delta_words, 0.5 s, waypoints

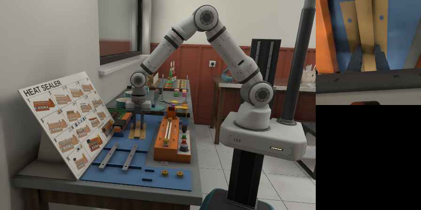R -79 383 985, 0 100 0, 100 0 3, 23. Base. Camera 1201, 1 27 96, 100 -3 0

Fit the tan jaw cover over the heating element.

R right 3 up 32 near 3 cw 2 close 6 B500500500
